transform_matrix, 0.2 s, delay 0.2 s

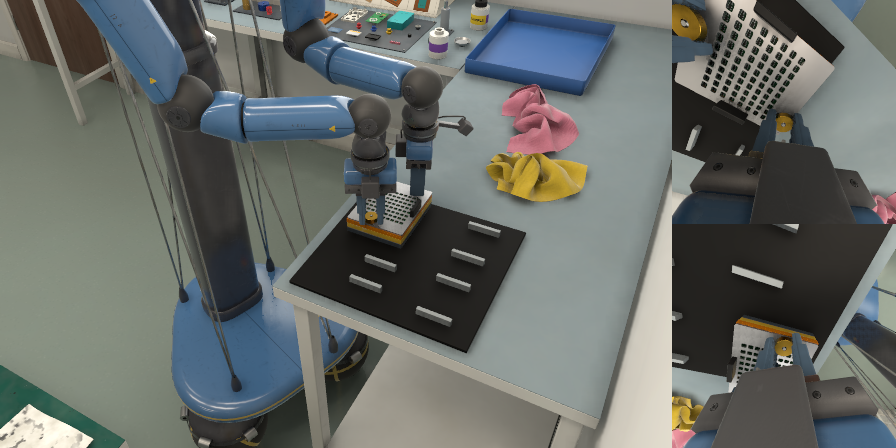R 396 100 60, 0 0 -100, -68 -74 -1, 24. L 388 235 60, 0 0 -100, -69 72 0, 23. Base. Camera 1072 -511 822, -60 46 -65, 64 77 -5
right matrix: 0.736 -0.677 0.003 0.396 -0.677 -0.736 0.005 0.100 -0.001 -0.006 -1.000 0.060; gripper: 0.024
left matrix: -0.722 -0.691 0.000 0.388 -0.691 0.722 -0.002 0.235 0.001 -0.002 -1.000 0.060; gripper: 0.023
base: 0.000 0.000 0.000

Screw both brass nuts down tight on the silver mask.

right matrix: 0.730 -0.683 0.003 0.396 -0.683 -0.730 0.005 0.100 -0.001 -0.006 -1.000 0.059; gripper: 0.000
left matrix: -0.964 -0.265 0.004 0.389 -0.265 0.964 0.001 0.236 -0.004 0.000 -1.000 0.059; gripper: 0.000
